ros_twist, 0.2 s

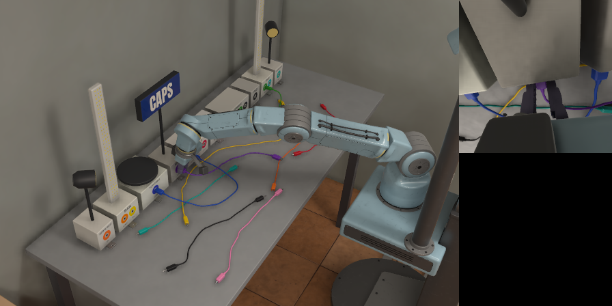R 717 347 49, 23 1 -97, 1 -100 0, 15. Base. Camera -168 1444 1286, 41 -65 -64, -84 -54 1

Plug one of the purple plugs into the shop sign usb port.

twist: {linear: {x: 0.000, y: 0.000, z: 0.000}, angular: {x: 0.00, y: -0.01, z: 0.01}}
gripper: {position: 0.026}
cmd_vel: {linear: {x: 0.000, y: 0.000}, angular: {z: 0.00}}
